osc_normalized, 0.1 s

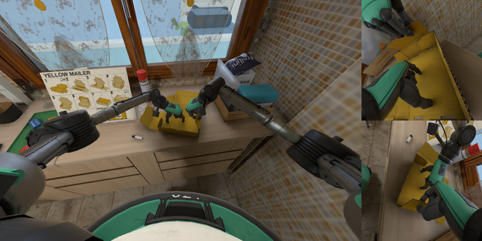R 483 -55 109, 4 -30 -95, 38 89 -26, 0, tips 15 37 122, 18 48 122, 7 45 63, -10 43 56, -22 41 51. L 532 61 16, 2 -1 -100, -12 99 -1, 53, tips 15 2 124, 15 -89 126, 6 -43 73, -10 -41 65, -21 -40 59. Base. Head 3 50. Camera 73 4 578, 64 4 -77, 6 -100 0

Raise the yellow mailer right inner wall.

[-0.006, -0.033, 0.001, 0.041, -0.006, 0.000, 1.00, -0.003, -0.038, 0.028, -0.006, 0.031, 0.031, 0.000, 0.000, 0.000, 0.000, 0.000, 0.000, 0.000, 0.000, 0.000, 0.000, 0.000, 0.000, 0.000, 0.000, 0.000, -0.03, 0.000, 0.000, 0.000, 0.000, 0.000, 0.000, 0.000, 0.000, 0.000, 0.000, 0.000, 0.000, 0.000, 0.000, 0.000, 0.000, 0.000, 0.000, 0.000, 0.000]
